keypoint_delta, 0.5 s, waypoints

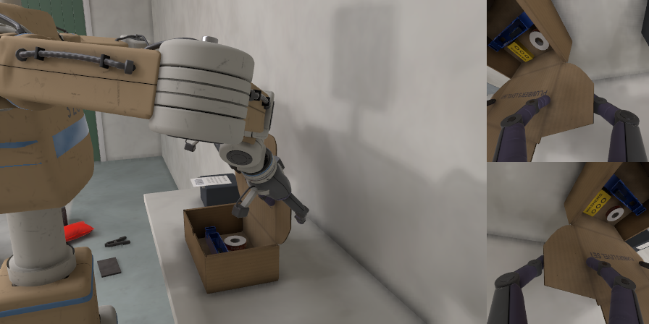R 76 335 789, 34 74 58, -71 -20 67, 59, tips 0 -39 146, 0 37 146. L -13 335 1071, 61 74 -28, 19 20 96, 57, tips 0 38 147, 0 -36 146. Base. Camera 509, 0 29 96, 100 1 0

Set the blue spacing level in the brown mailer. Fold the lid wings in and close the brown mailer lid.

R479474511470526485535473515t500500500i500501500 L490473481467526494535475507t500501500i500498500 B500500500
